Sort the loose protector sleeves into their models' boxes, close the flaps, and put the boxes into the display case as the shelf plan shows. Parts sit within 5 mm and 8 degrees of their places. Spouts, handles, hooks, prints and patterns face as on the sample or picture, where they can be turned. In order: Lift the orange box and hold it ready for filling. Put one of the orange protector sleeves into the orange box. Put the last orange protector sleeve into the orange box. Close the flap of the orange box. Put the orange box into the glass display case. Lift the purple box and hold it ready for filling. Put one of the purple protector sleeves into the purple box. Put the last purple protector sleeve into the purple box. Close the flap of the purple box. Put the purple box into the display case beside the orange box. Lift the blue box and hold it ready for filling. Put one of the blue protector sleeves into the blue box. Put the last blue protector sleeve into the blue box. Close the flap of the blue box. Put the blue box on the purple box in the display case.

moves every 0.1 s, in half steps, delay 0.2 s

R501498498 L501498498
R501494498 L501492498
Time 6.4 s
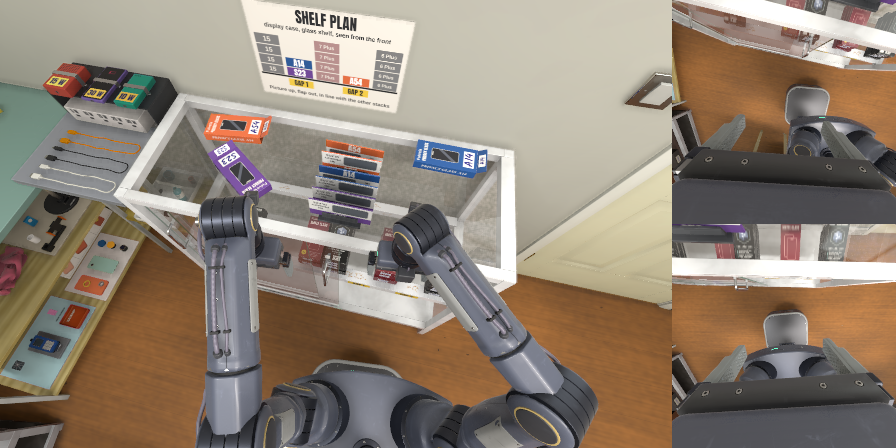C564 R539673304500600500599500488110e584632243 L465663304500600500599500488110e471629230

R501480498e500482500 L499480497e500482500
R500466496e501464498 L500466496e502464497
R500462496e501458498 L502462497e502458497
R502472497e500470500 L502472497e500470500
Re500486500 L501488498e500486500
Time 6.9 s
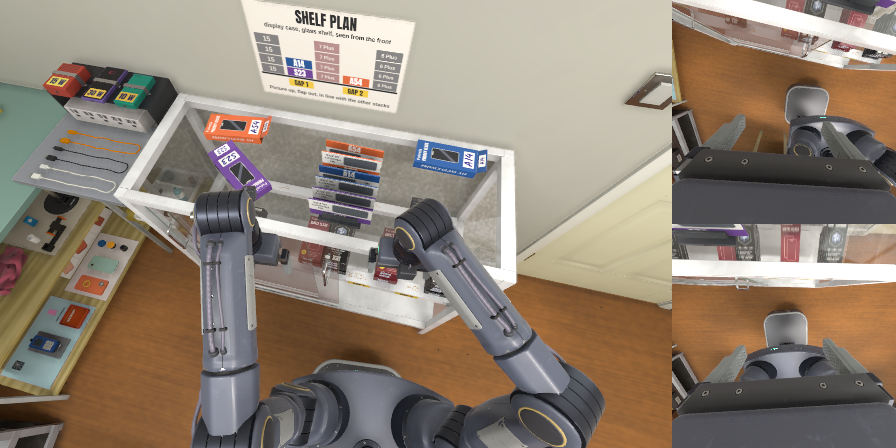C564 R539668304500600500599500488110e584629243 L465658304500600500599500488110e471625230

R501496498
hold
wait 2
B500503498
B501510491
B503520482
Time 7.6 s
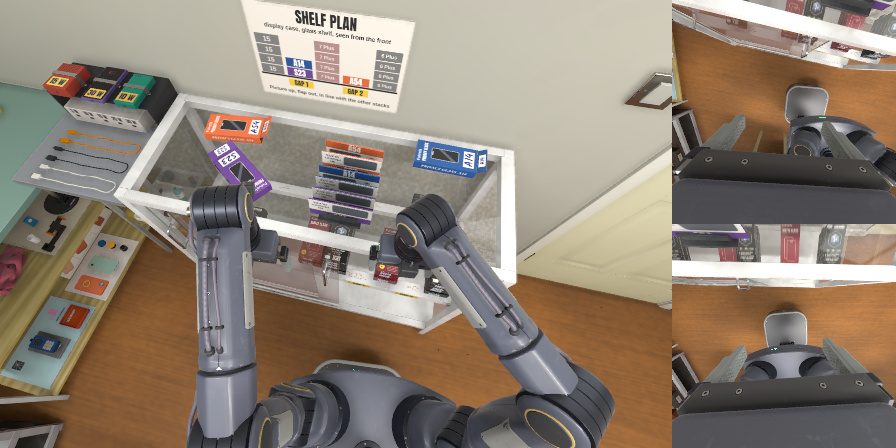C564 R539665304500600500599500488110e584625243 L465655304500600500599500488110e472621230

B506530473
B507538465
B509546457
B510553452
B511559447
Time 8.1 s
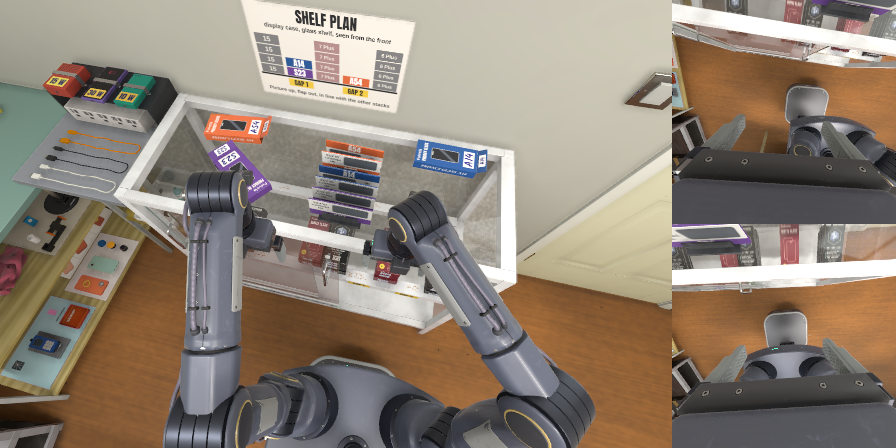C564 R534665307500600500598500479110e570625242 L460655314500600500598500479110e457621241

B512564442
B513565440
B514567438
B515569437
B514567439
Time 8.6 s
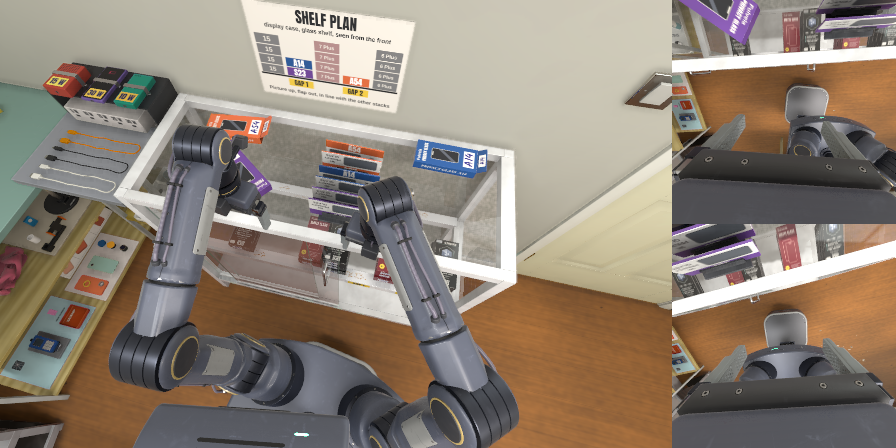C564 R523665314500600500592500462110e549625243 L451655334500600500592500461110e438621261

B513563442
B511559446
B510553452
B509546458
B507538465
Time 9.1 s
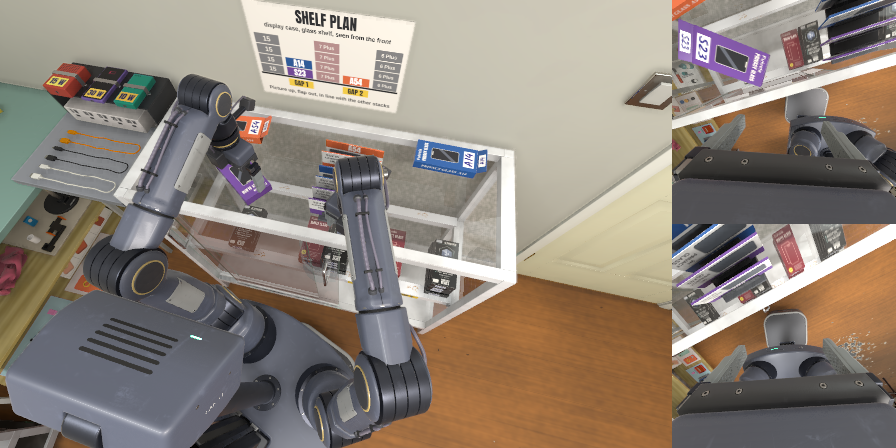C564 R513665326500600500582500442110e523625250 L447656361500600500581500442110e418621293

B505531472
B503521481
B502511490
hold
hold
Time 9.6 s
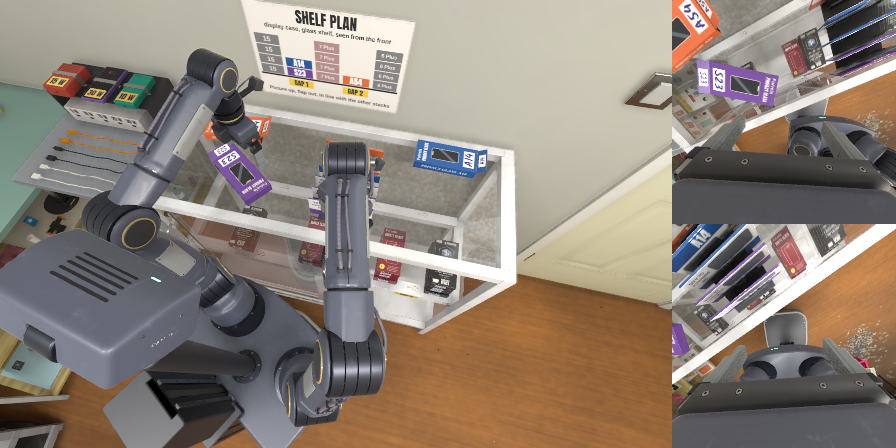C564 R508665333500600500574500433110e509625256 L448656376500600500574500432110e411621311

hold
hold
hold
hold
hold
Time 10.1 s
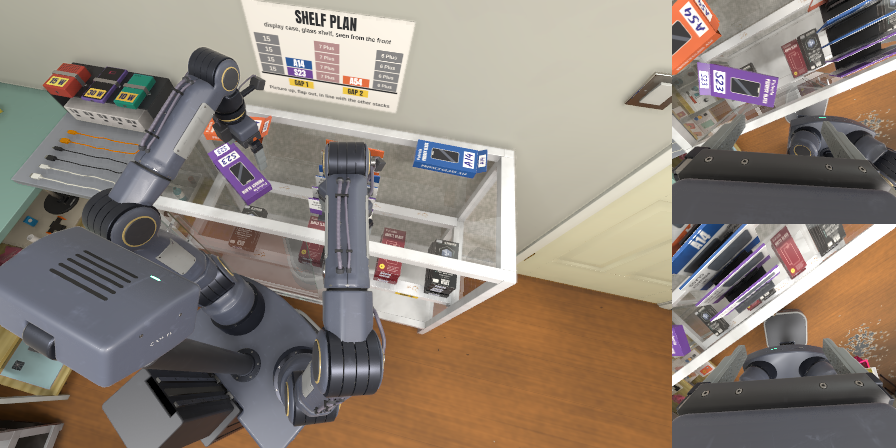C564 R509665333500600500574500432110e509625256 L448655376500600500573500432110e410621312

R510502499503494499500 L489508503502506501500
R525504501505488499460 L474520513504512500500
R543508502510480499460 L457534526507520500500
R558510504512474500460 L441546538508528498500
R568512507514468499460 L431552548509534496500
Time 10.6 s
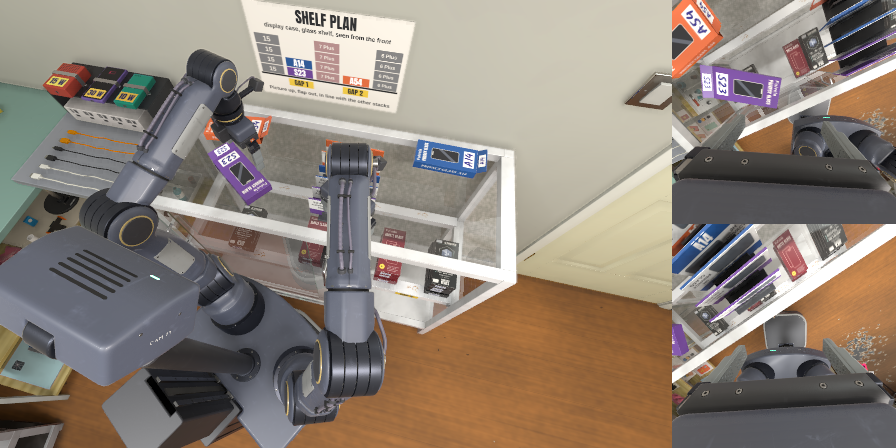C564 R511666333500600502577501436110e510625256 L446658378500600501570501429110e409622312

R574514508517464498460 L425552558509538496500e488502505
R575514506517464498460 L424546564506538494500e486502524
R575514506515464497460 L428540569503538495500
R574514508515464497463 L436536579502538497500
R572512507517466498500 L446530585499538497500
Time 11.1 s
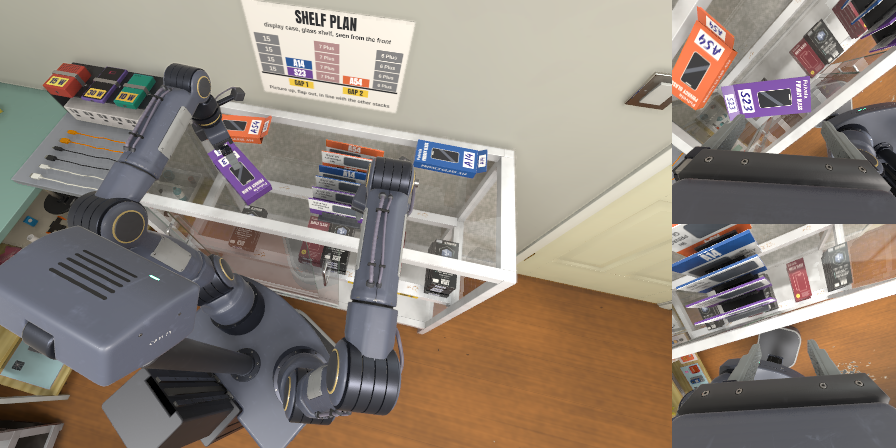C564 R529670335498599515592507461059e515625251 L428671392505600507546504411110e404622313

R575512506517464498500 L457528595497540501500
R572514507515464497500 L468524599497538505500
R572514507515464497500 L484520599498536508500
R573514505517464498500 L493516595498534511500
R574512504517464498500 L502512577498526511500
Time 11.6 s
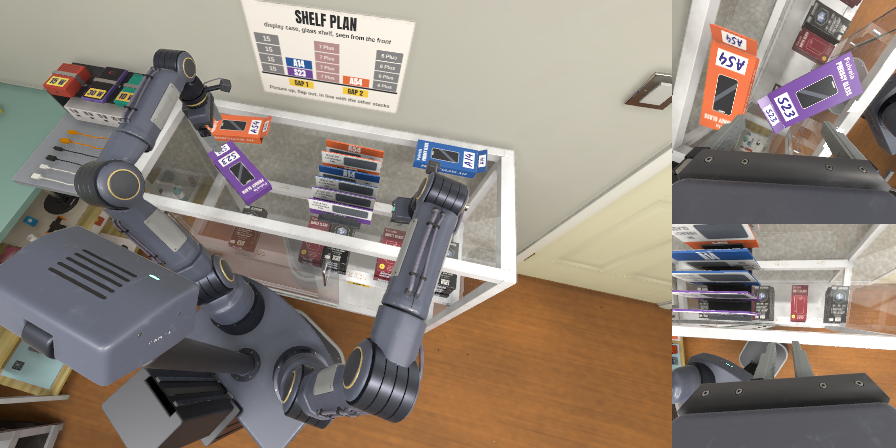C564 R549673338493596527599509494022e522628250 L415679416508600503512502401110e391630339

R571512504517466498500 L507508552499518509500
R572512503517466498500 L505504528500510507500
R571514504515464497500
R569514505515466497500 L499496497
R565512503515468497500
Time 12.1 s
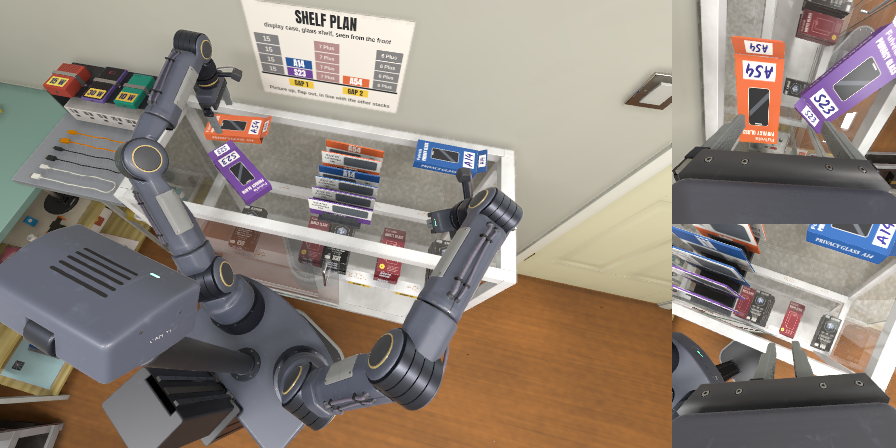C564 R570678340482591538595506530022e535635256 L415683435500600499490499400110e393644362

R550508501513476498500 L499498497
R532506500507484500500
R514502499504492500500
hold
hold
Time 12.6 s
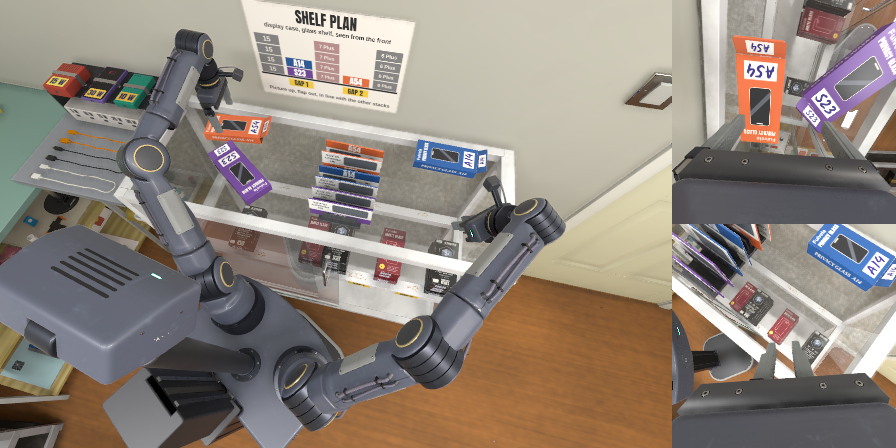C564 R583680341474587543586501550022e544643261 L415683434500600500490500400110e393644362

hold
hold
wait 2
L500496496
R499498495 L499496495
hold
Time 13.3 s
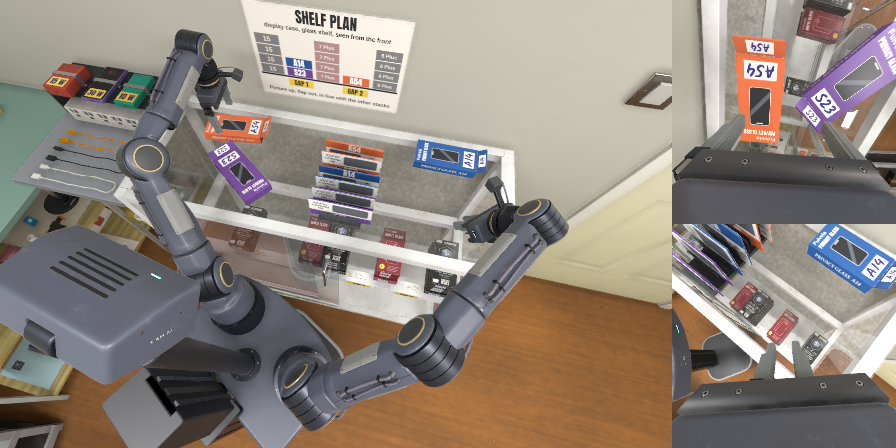C564 R584680341474586543586500551022e544643261 L415683434500600500491500400110e393643362

hold
hold
L500510504
L498524515
L496542530500502500500
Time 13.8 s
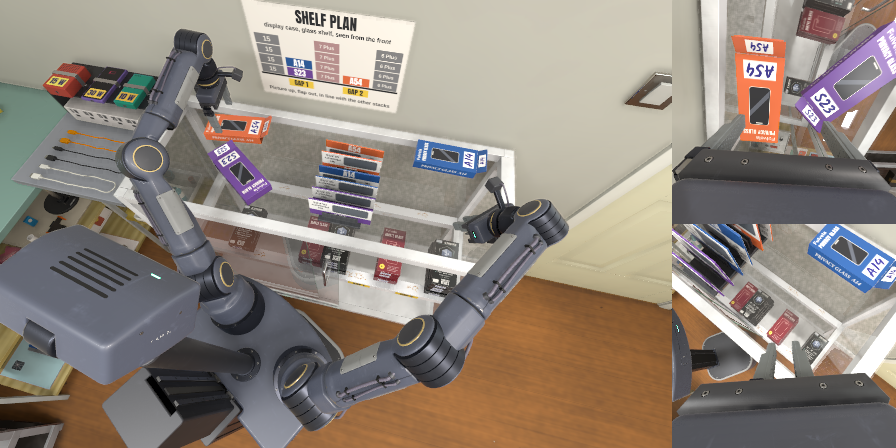C564 R584680341474586543586500551022e544643261 L415683435500600500491500400110e392644362

L497556542
L497566545
L498566540
R499498497 L497562526e493532524
L499558513
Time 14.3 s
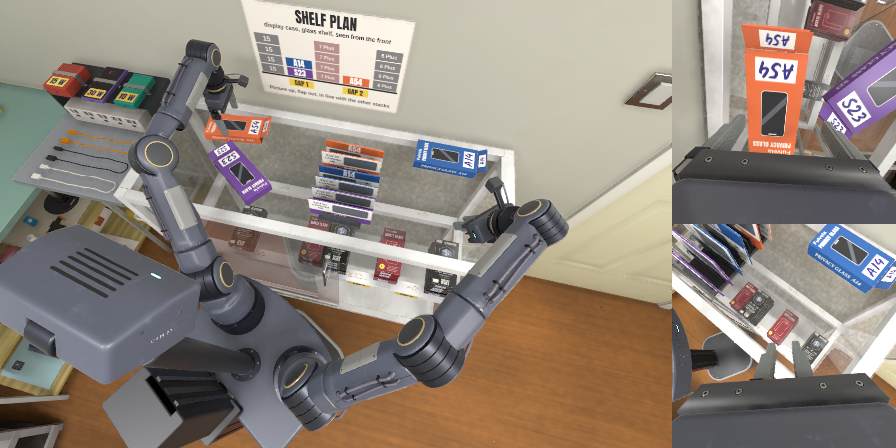C564 R584680341474586543586500551022e544643261 L415697444500600499490499401110e393650369

L498548503
L501538498
L499522497
L499510497
hold
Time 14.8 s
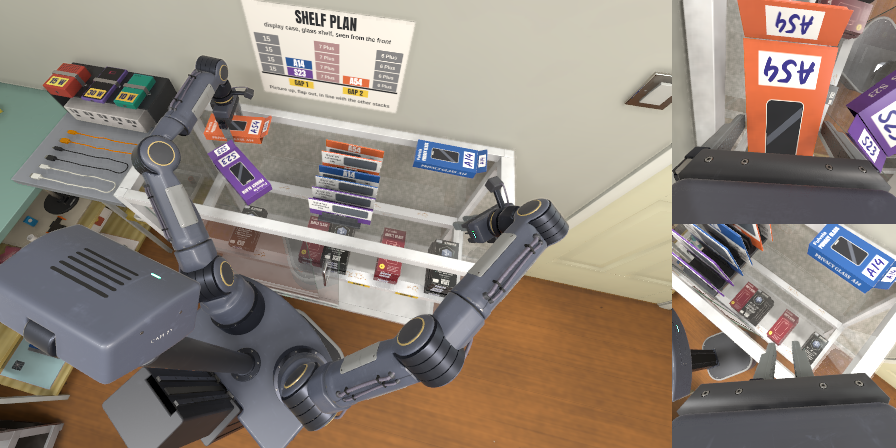C564 R584680341474586543586500551022e544643261 L414710447500600500490500401110e391655372

hold
hold
L499496497501500498475
hold
L500498496
hold
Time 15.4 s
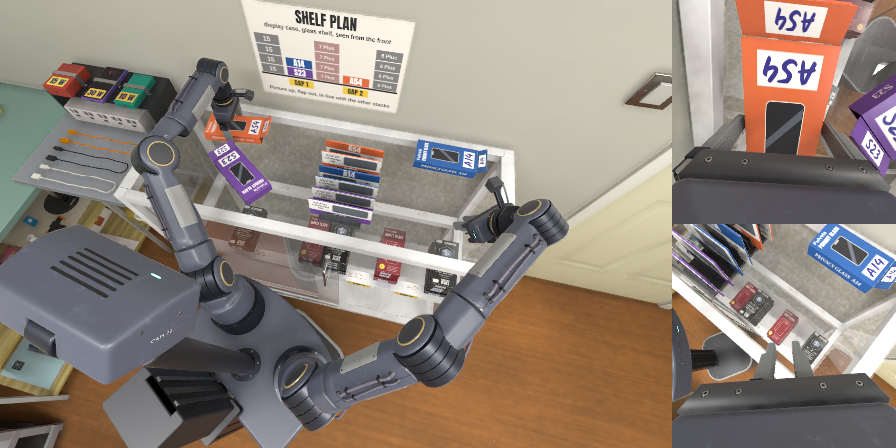C564 R584680341474586543586500551022e544643261 L414711447500600500490500401110e391655372

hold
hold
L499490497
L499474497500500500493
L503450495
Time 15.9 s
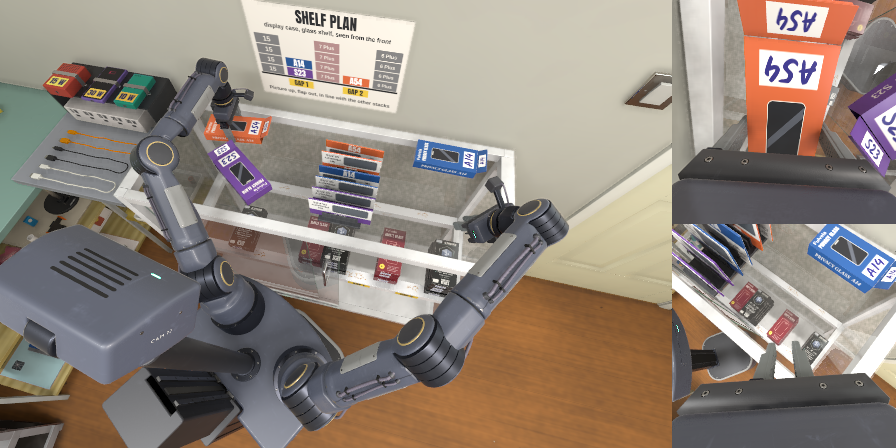C564 R584680341474586543586500551022e544643261 L414711447501600500490500401092e390655372

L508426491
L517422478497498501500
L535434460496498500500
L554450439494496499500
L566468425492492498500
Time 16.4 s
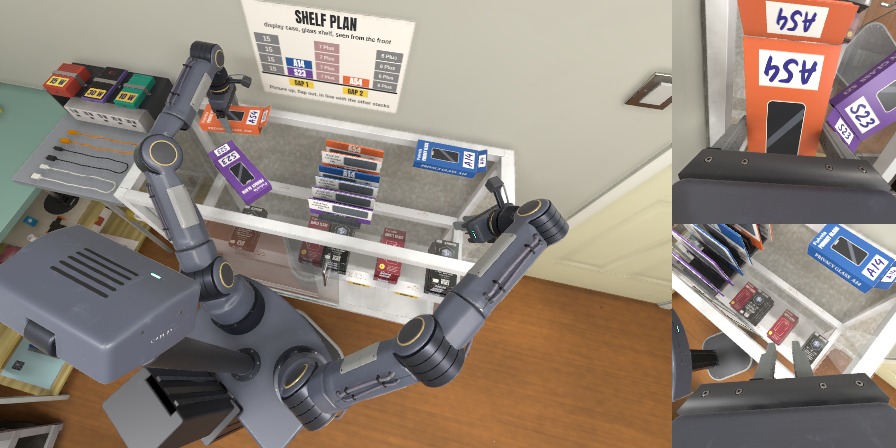C564 R584680341474586543586500551022e544643261 L417696444501600499490499400093e394652371

L575476419490490497500e503472471
L580478414489490498500e503476474
L577480415489490498500
L578480413489488498500
L574478416489488498500
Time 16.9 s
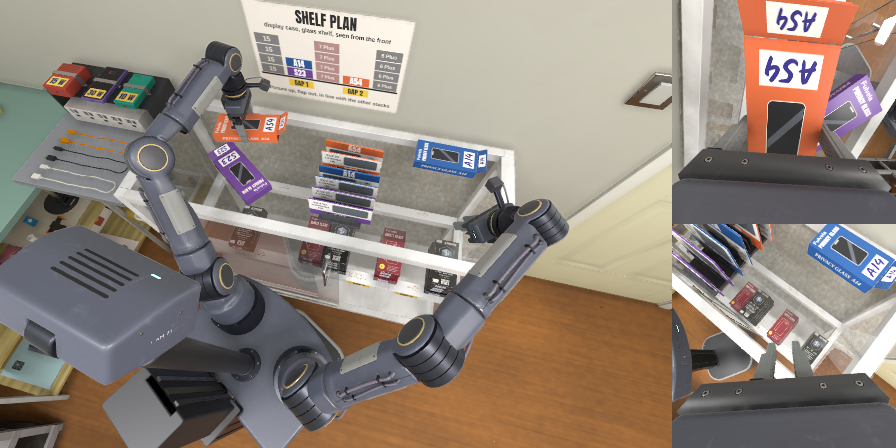C564 R584680341474586543586500551022e544643261 L436688424502600491498492400092e396644363

L575476414489486498500
L575478414489484498500
L574478411489484498500
L572478412488482497500
L572476412488480497500
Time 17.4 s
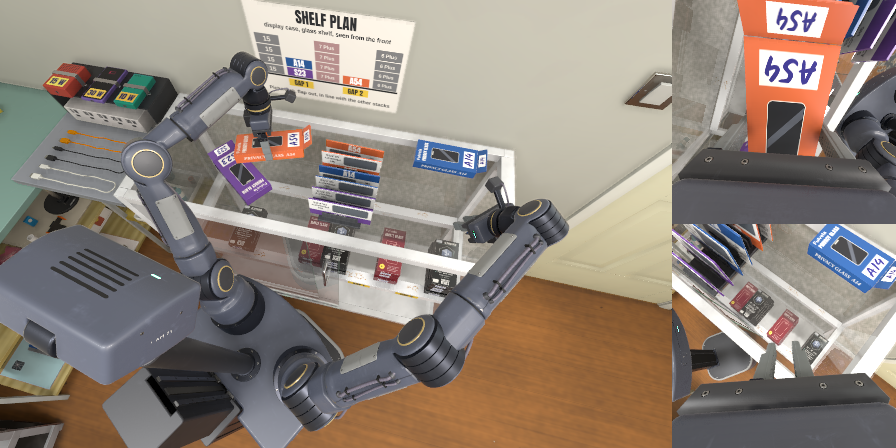C564 R584680341474586543586500551022e544643261 L456683402504598483511483402092e399637357

L573476410489480496500
L571476409490480494500e511494493
L568476410491478492500e508494491
L566476409492478491500
L565476408493476489500
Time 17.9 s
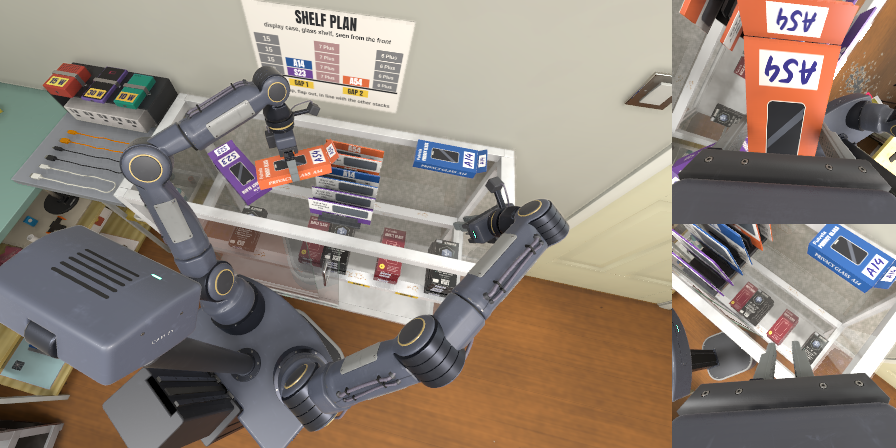C564 R584680341474586543586500551022e544643261 L477676376512596474529472409092e403634352

L565476408492476486500
L563476407493476484500
L563476407495476481500
L561474406497476477500
L559474407498474476500
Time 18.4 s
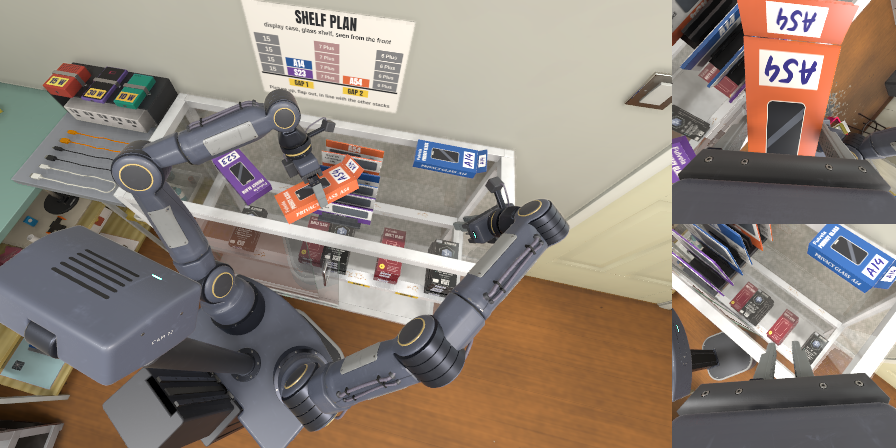C564 R584680341474586543586500551022e544643261 L493671354527592472543463418092e404631347

L554476415500476477500
L542480432499482481500
L528486456499488486500
L513492477
L502496492500498496500
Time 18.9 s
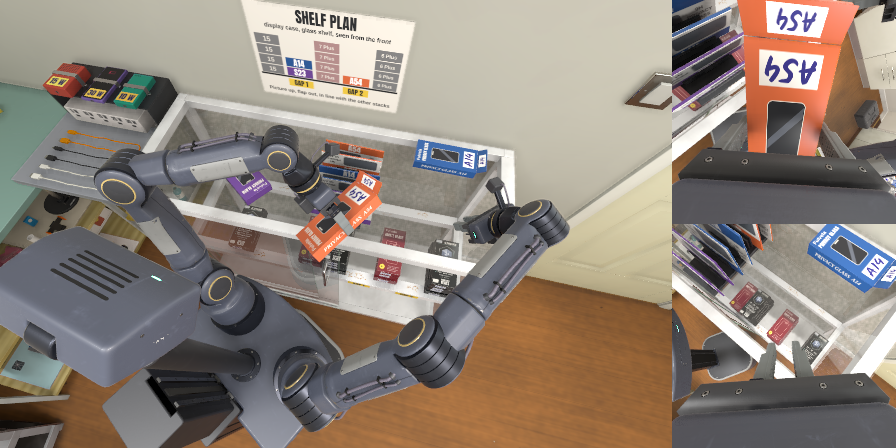C564 R584680341474586543586500551022e544643261 L507665333548585478551453428092e401628338

hold
hold
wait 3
L497500501
hold
hold
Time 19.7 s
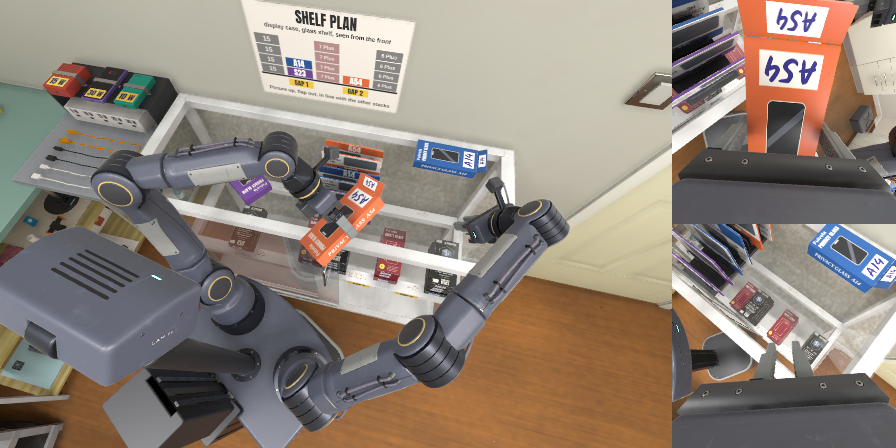C564 R584680341474586543586500551022e544644261 L508665331551584479551452429092e400627337

hold
B500500503
B500498510
B501496521
L498498499 B502494534
B503493544
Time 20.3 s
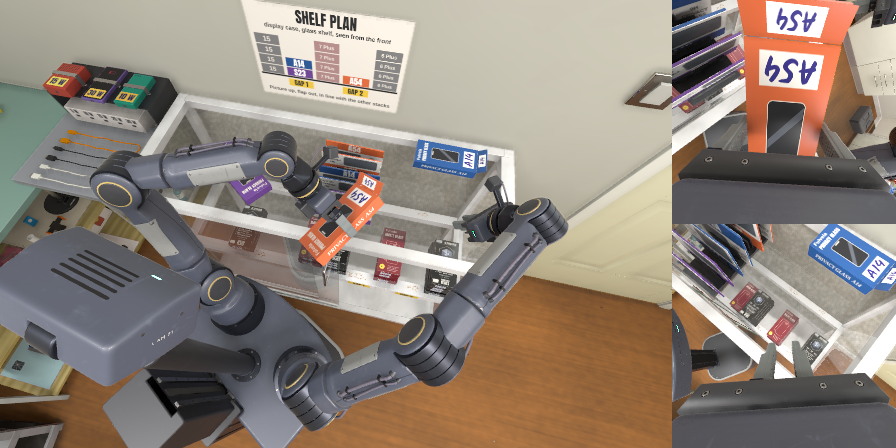C564 R583680342473586543585500552022e544644262 L507665332551584480551452429092e400627336

B503491554
B503490561
B503489568
B504488574
B504488577
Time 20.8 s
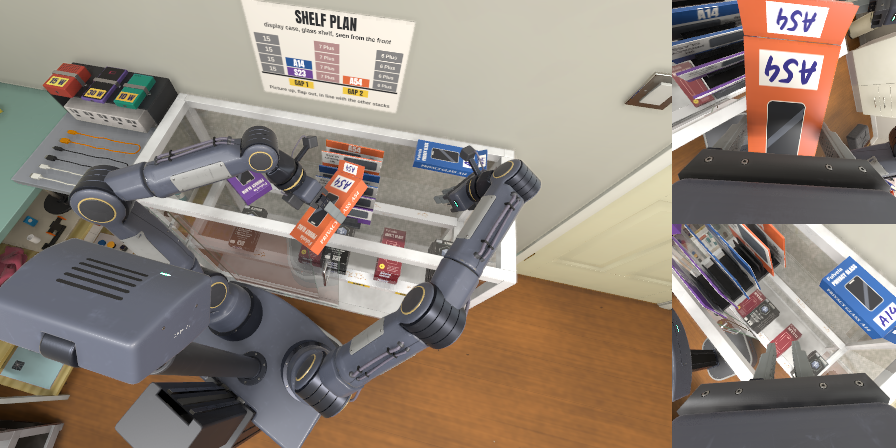C564 R572680364466586537575501566022e547644278 L499665340554584489563452439092e392627326

B505487580
B505487578
B504488576
B504489573
B504489569
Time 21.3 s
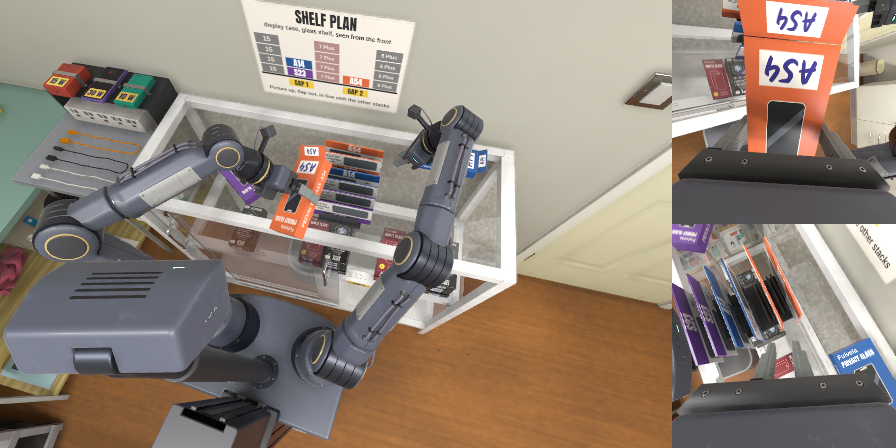C564 R545680394457586526553501585022e546644305 L481665351555584505577452459092e383627307

B503490561
B502492552
B502493544
B502494532
B501496521
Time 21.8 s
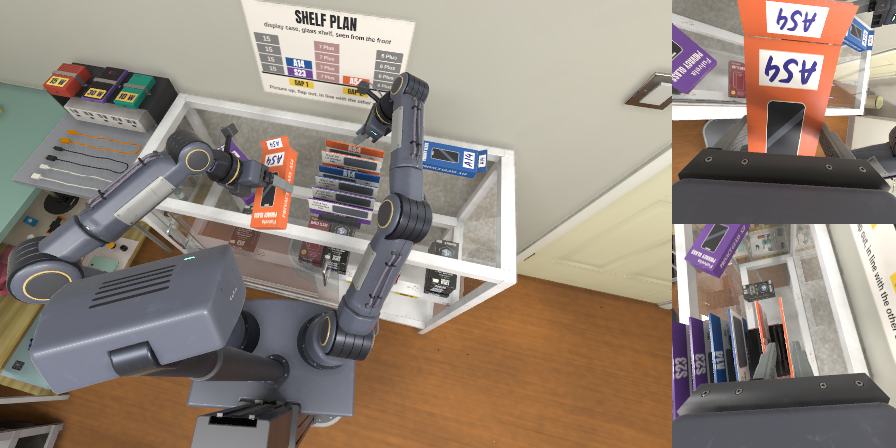C564 R516680412452586515531501595022e538644326 L465665355552584518585452479092e380627289

B500499509
hold
hold
hold
hold
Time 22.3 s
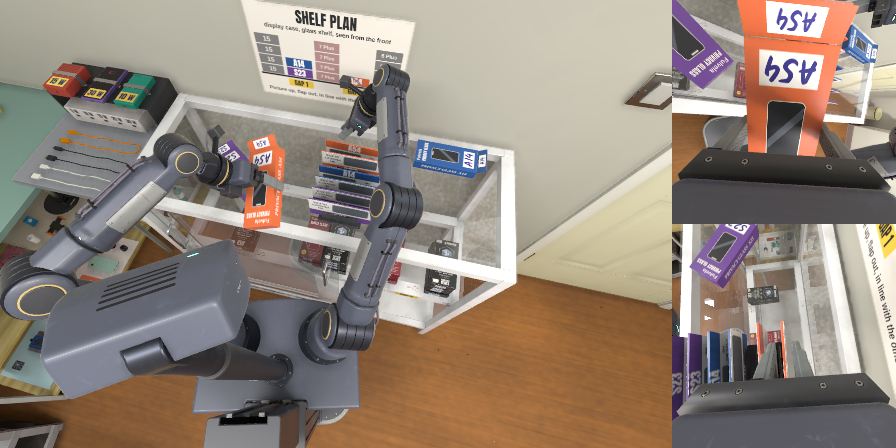C564 R508680416451586512525500597022e535643331 L460665355551584521586452485092e380627284

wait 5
R492506498
R484514500
R473524503
R466534503
R466538503501500498500
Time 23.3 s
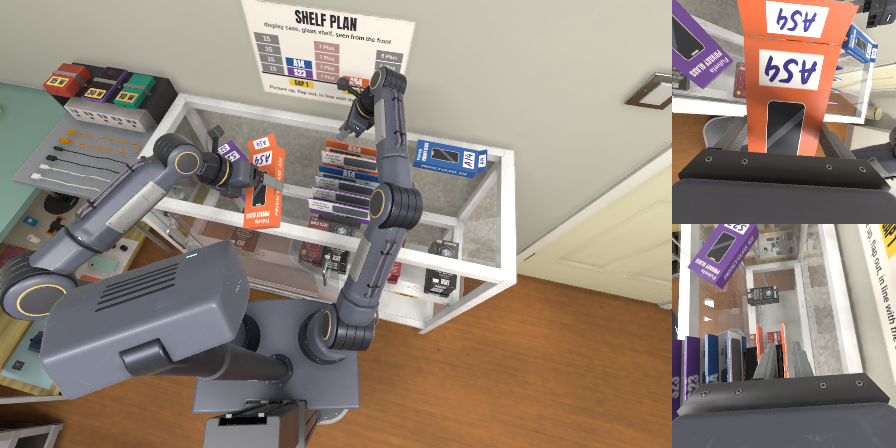C564 R505683416451586512525500597022e535643331 L460665356551584521586452485092e380627284

R470536504
R477534503
R483530502
R488520500
R494512499
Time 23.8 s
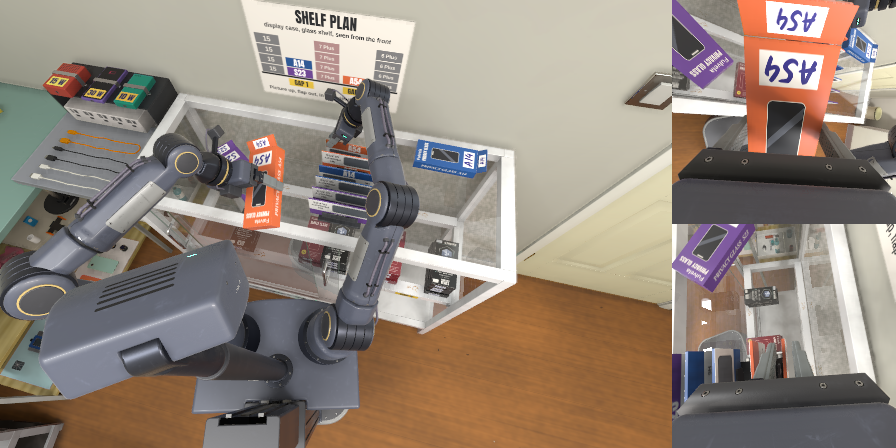C564 R497693418452587512525500597022e534644333 L460665356551584521586452485092e380627284

R497506498
hold
hold
R499498497500500500478
hold
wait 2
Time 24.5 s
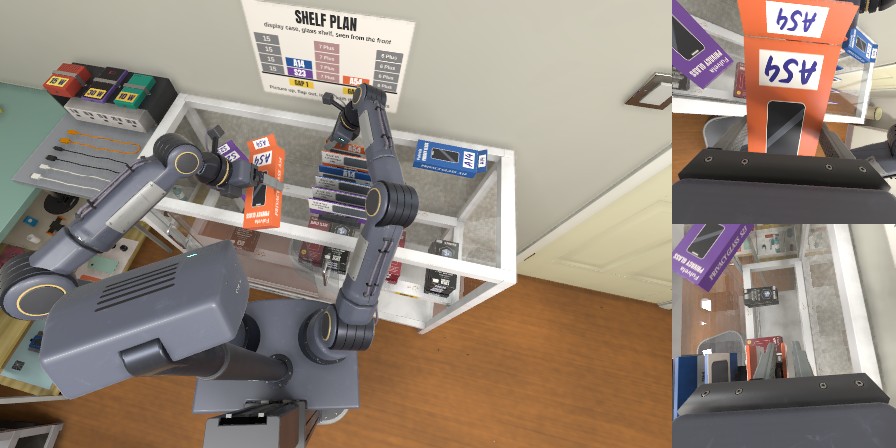C564 R496695418452587512525500597022e533644333 L460665356551584521586452485092e380627284

hold
hold
R501496498
R509484496
R517466494
R529442489
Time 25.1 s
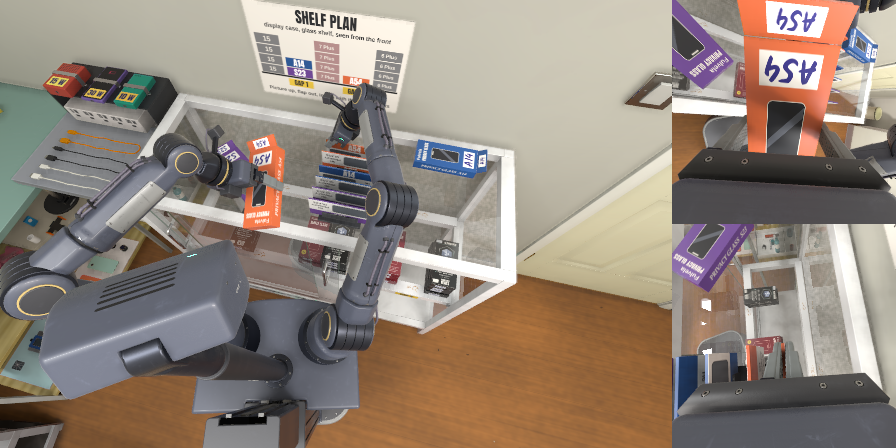C564 R497695418452587512525500597005e533644333 L460665356551584521586452485092e380627284

R540420486500502500500
R539410485498504503500
R526414487496506507500
R504426493493512512500
R484436495490520517500
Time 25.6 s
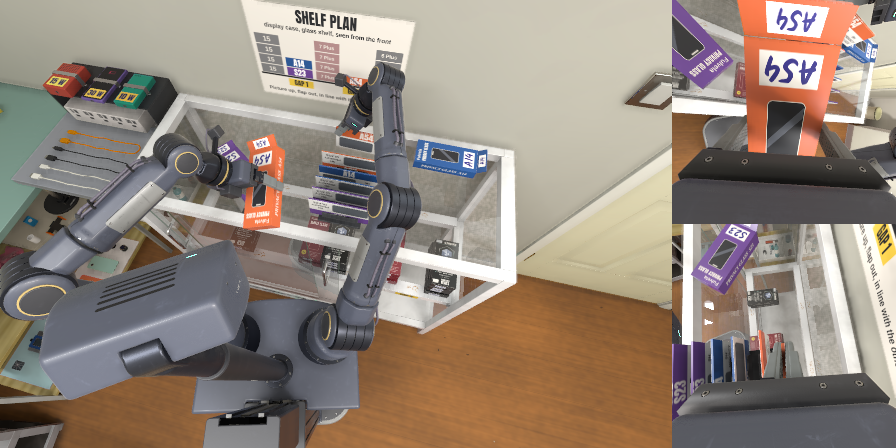C564 R505677416450586513527501596005e534643331 L460665355551584521586452485092e380627284

R467448497488524521500
R461452500489526524500
R459456504489526524500
R459460506488528525500
R458464508488528525500
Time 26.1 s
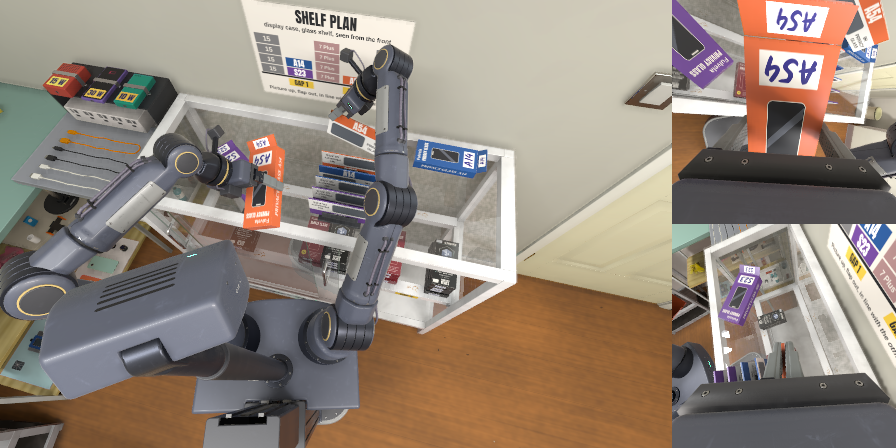C564 R499662416439578516544516589005e533644333 L460665356551584521586452485092e380627284

R460468509488526525500
R460470509488526525500
R462474513488526525500
R461474515488526525500
R462478517488526525500
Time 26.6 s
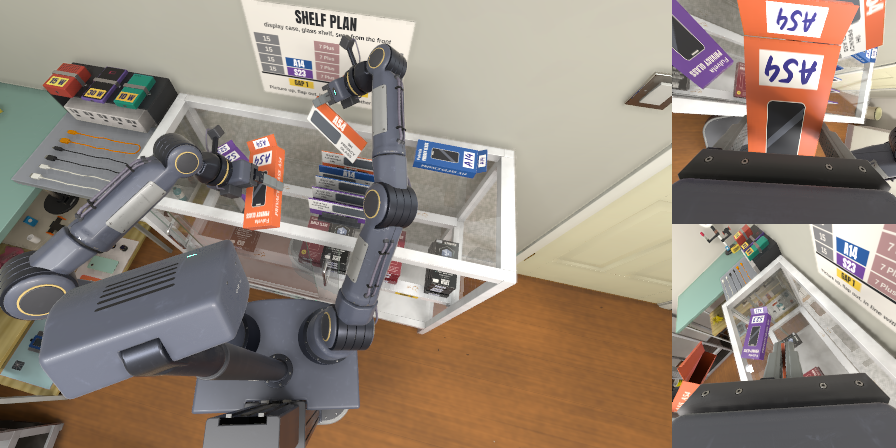C564 R488653420427563525559540570005e532642331 L460665356551584521586452485092e380627284

R464480518489526526500
R463480520489528526500
R464480518488526525500
R463480520488526525500
R464478523488526525500
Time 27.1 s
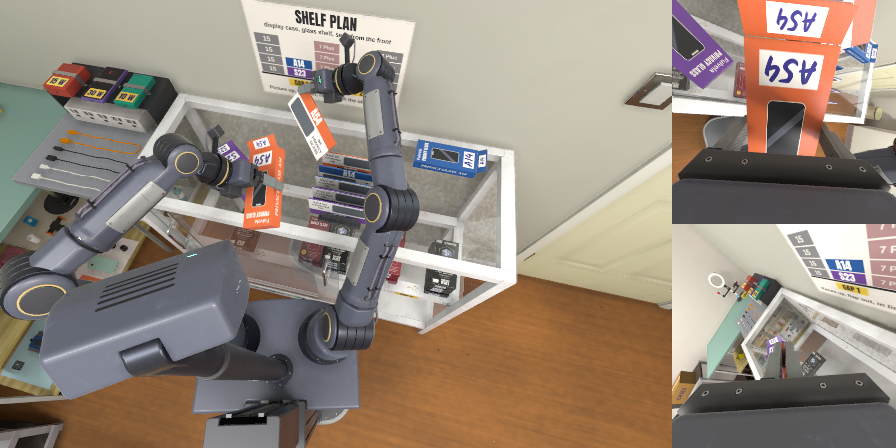C564 R479648425421550536562559552005e532640328 L460665356551584521586452485092e380627284

R465476524488528525500
R466476522488526525500
R467476520489526524500
R474482517492520518500
R481486512495514513500
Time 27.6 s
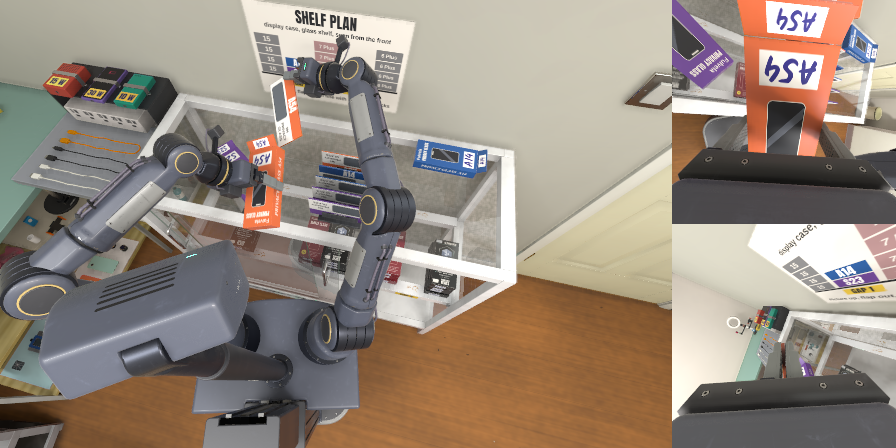C564 R469642432422536550555578529005e530638327 L460665356551584521586452485092e380627284

R490492506496508507500
hold
hold
hold
R498502487498498499500
R495508476498496499500
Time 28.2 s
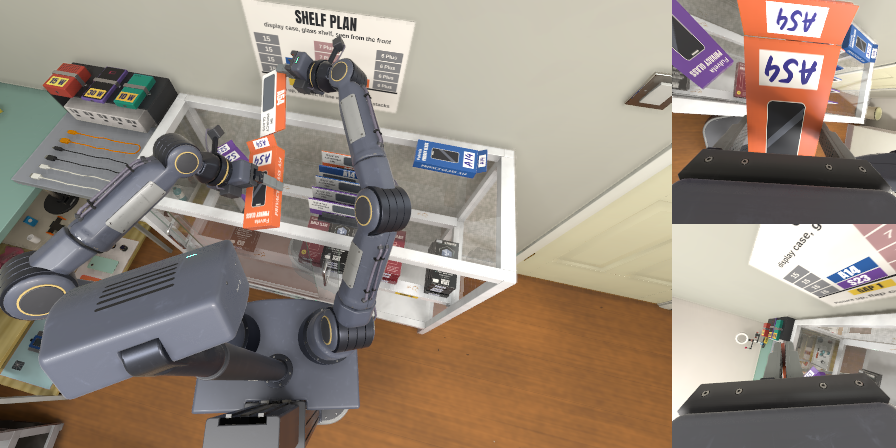C564 R466640434424532556551583521005e527637326 L460665356551584521586452485092e380627284

R491514464496492500500
R487518455494490499500
R486520457495492497500
R488516465497494498500
R485514473
